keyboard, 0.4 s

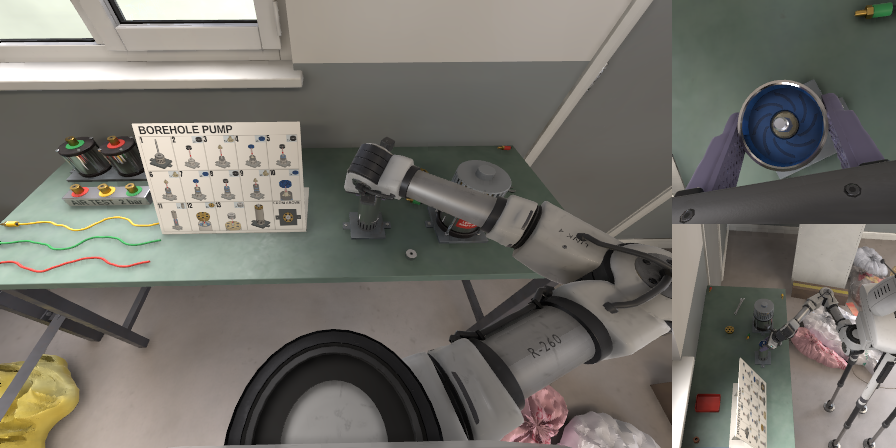R 92 463 481, 14 82 55, 97 0 -24, 58. Base. Camera 596, 0 78 63, 100 0 0

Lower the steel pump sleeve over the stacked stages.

> z17
